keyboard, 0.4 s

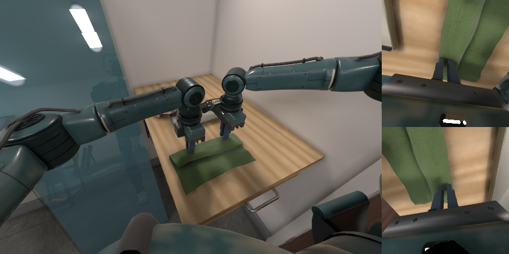R 124 390 393, 1 100 0, -42 1 91, 10. L -2 393 335, 0 100 0, 41 0 -91, 10. Base. Head -16 42. Camera 1251, 0 67 74, 100 0 0

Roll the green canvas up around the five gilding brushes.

R> d4 f1 s9 L> d4 f2 s8 x3
